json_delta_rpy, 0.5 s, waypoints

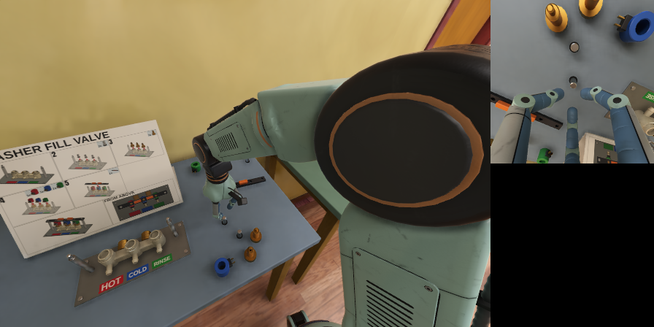R 396 140 1018, 1 0 -100, 0 100 0, 30, tips 0 -23 146, 20 11 146, -20 12 146. Base. Camera 52 182 1516, 70 -25 -67, -33 -94 0

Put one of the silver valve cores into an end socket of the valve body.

{"arm": {"position": {"x": -3.9, "y": 0.3, "z": -4.1}, "rotation": {"roll": 0.0, "pitch": 0.2, "yaw": 0.0}, "thumb": {"thumb_x": 0.0, "thumb_y": -0.1, "thumb_z": 0.0}, "index": {"index_x": 0.1, "index_y": 0.1, "index_z": 0.0}, "middle": {"middle_x": -0.2, "middle_y": 0.0, "middle_z": 0.0}}}
